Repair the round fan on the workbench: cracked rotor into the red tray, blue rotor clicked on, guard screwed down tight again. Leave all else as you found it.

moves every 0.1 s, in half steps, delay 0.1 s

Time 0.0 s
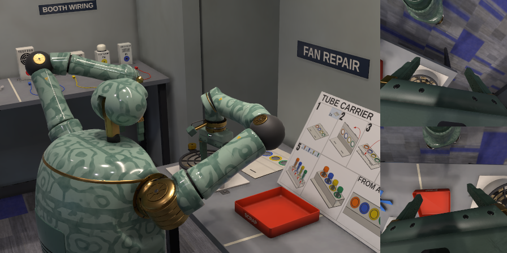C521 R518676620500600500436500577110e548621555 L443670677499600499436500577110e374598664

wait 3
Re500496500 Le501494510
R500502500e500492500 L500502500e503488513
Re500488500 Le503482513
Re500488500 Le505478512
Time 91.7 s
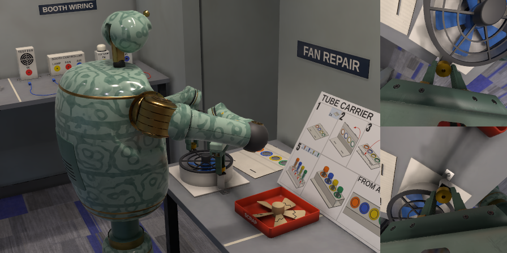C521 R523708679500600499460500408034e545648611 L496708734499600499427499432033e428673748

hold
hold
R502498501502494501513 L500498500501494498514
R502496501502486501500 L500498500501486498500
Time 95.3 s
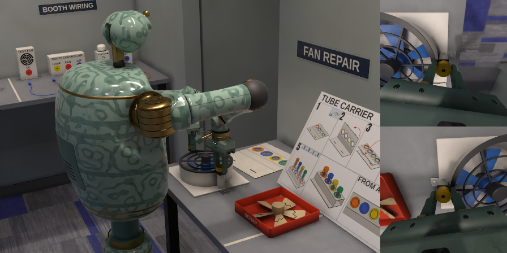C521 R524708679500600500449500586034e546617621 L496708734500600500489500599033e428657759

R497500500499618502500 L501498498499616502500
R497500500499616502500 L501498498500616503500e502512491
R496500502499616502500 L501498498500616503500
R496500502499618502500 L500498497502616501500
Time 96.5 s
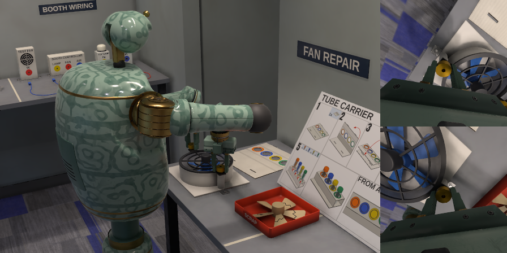C521 R523708678501600500592499461034e548633614 L496708734500600499569499427033e427666754

R500500503500616503500 L498498499504618501500
R500500503500618503500 L498498499503618500500
R500500503502618501500 L498498499503616500500e501516486
R500500503502616501500 L498498499503614500500
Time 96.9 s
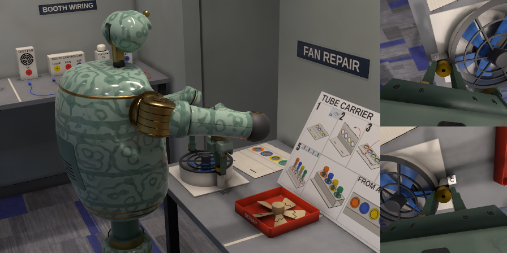C521 R523708679501600499533499406034e547639613 L496708734500600498492498400033e428669752

R500500503502610501500 L500498500503608500500
R502500501502596501500 L500498500503594500500e501518486
R502500501502558501500 L500498500503558497500
R502500501502522501500
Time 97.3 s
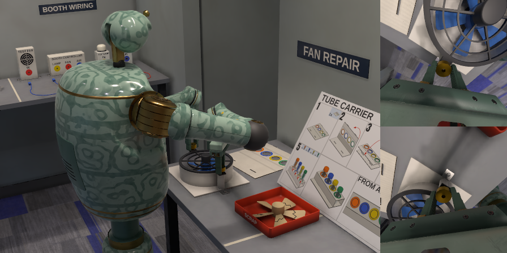C521 R523708679500600499461500408034e545646611 L496708734499600499427499432033e428673748

L500498500503504497500
hold
R502500501502500501513 L500498500503498497514
R502498501502496501500 L500498500503494497500
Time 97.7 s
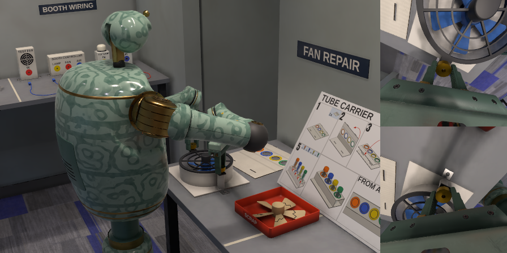C521 R523708679500600499459500409034e545647611 L496708734499600499425499433033e428673748

R500498500502486501500 L500496500501486498500
R498498499502460501500 L498498499501462498500
R498498499500432500500 L500498500501432498500
R500498500500408500500 L500498500501406498500
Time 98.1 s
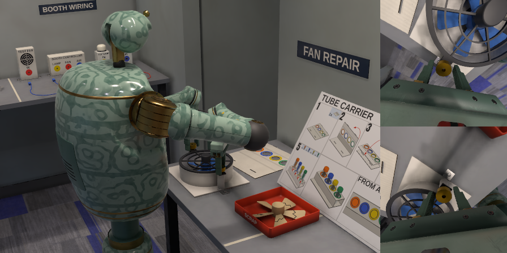C521 R523708679500600500477500403047e546646611 L496708734500600500440500420047e428672749

R500500500500392500500 L500498500500392500500e500486513
R500500500500386500500 L498500499500386500500
R498498499503384500500 L498500499500384500500
R498498499503384500500 L500498500501384498500e498484512
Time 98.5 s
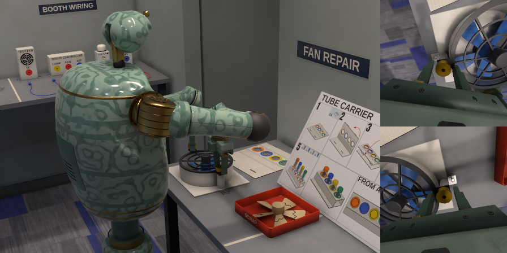C521 R523708679500600500560500420047e547637613 L496708734500600500523500403047e428667753

R500498500500384500500e502474507 L500498500500384497500
R500498500500384500500 L498500499498384499500
R500500500500384500500 L498500499498384499500
R498500499501384498500 L500498500500384500500e502486510
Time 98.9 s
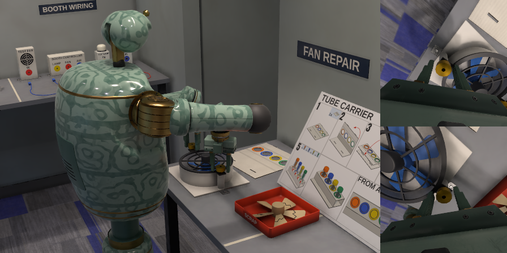C521 R523708679500600500598500481047e548633614 L496708734500600500582500443047e427665754

R498498499503384500500 L498498499500384500500
R498498499502384501500 L498498499500384500500
R500498500500384500500 L500498500500384500500
R500500500500384500500 L500500500500384500500e502492507
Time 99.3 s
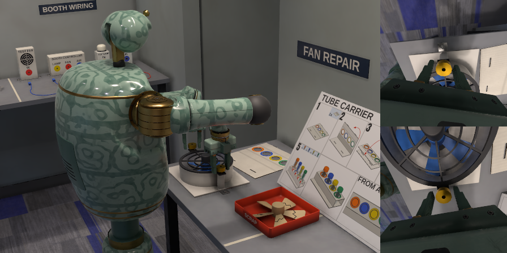C521 R523708679500600500573500568047e548626617 L496708734500600500595500532047e428661757

R500500500500384500500 L498500499500384500500
R498498499500384500500 L498498499501384498500
R498498499501384498500 L500498500500384497500
R501500498501384498500 L498500499498384499500e499492504
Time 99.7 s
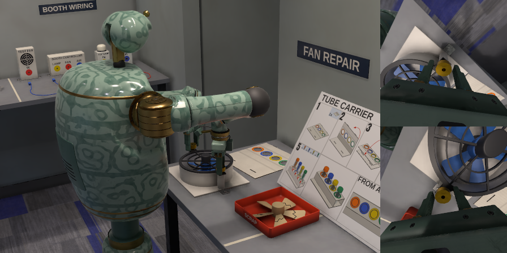C521 R523708679500600500509500600047e547622619 L496708734500600501549500587047e428660758

R500500500500384500500 L500498500498384499500
R500498500500384500500 L500498500500384500500
R500498500500388500500 L500498500500386500500
R498498499500398500500 L498498499500396500500
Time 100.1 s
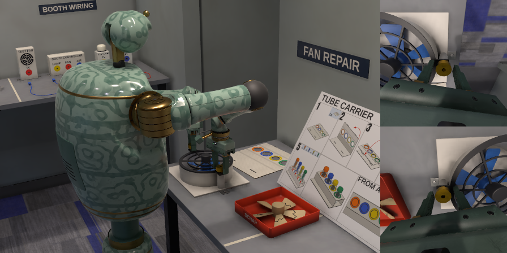C521 R523708679500600500426500567047e546616621 L496708734500600500459500591047e429656760

R498500499500414500460 L498500499500414500460e499496502
R498500499500444500460 L498500499498444499460
R500500500500478500460 L498500499498478499465
R498500499500528500500 L498500499500528500500
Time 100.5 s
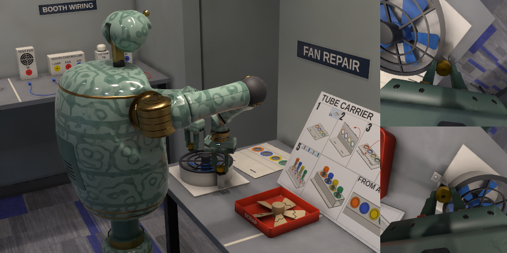C521 R523708679500600500405500531034e545614623 L496708734499600500425499566033e429655760

R498500499500572500500 L500500500500572500500
R498500499500600500500 L500500500500600500500
R498500499500610500500 L500500500500612500500e498516493
R497500500500616500500 L500500500500616500500
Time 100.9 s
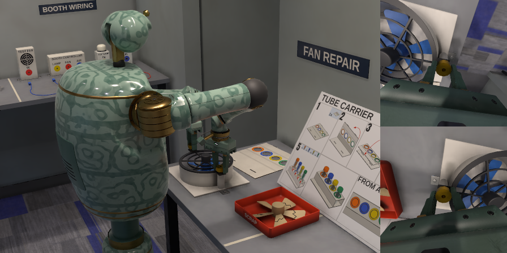C521 R524708679500600500433500574034e546616622 L496708734500600500469500595033e428656760

R497500500499616502500 L500500500500616500500
R497500500499616502500 L500500500499616502500
R497500500499616502500 L500500500500616503500e500516490
R497500500499616502500e505530488 L500500500502616501500
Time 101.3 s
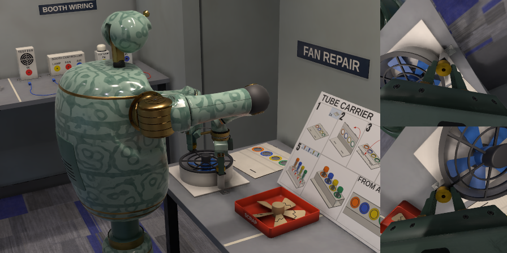C521 R524708679501600500520500598034e547621619 L496708734501600500558500582033e428660758

R497500500499616502500 L500500500502616501500
R497500503499616502500 L500500500502616501500
R497500503500616503500 L500500500502616501500
R497500503500616503500 L500500500503616503500e505514488
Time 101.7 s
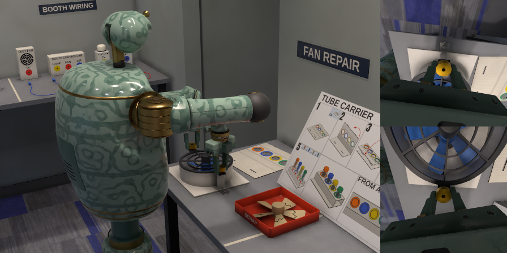C521 R524708679501600500586499551034e548627617 L496708734501600499599499512033e427662757

R497500503500616503500 L500500500503618503500
R497500503500616503500 L500500500503618503500
R497500503500616503500 L500500500504616501500e503514490
R499500504500616503500 L500500500504616501500
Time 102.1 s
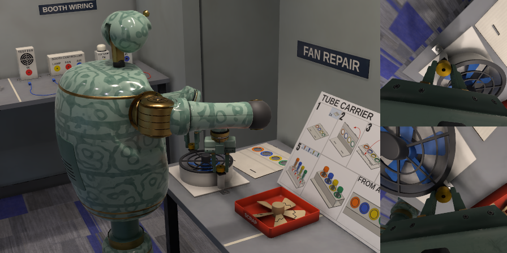C521 R523708678501600500596499471034e548632615 L496708734500600499576499434033e427665755

R499500504500616503500 L500500500503616500500
R500500503500618503500 L500500500503616500500e503518484
R500498503500618503500e494542485 L500500500503616500500
R500498503502616501500 L500500500503616500500
